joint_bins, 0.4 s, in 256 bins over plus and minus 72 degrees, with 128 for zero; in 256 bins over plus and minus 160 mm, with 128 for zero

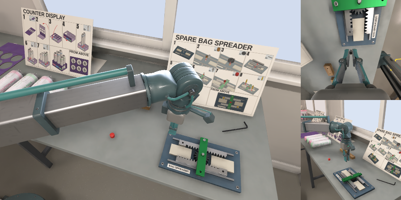R joints 58 94 195 195 0 -94 -145, 505 -715 107, 1 0 -100, -100 5 -1, 8. Torso joints 591. Base. Camera 178 -721 617, 64 18 -75, 29 -96 2

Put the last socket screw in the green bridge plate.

137 127 143 143 128 129 102 0 128 128 128 128
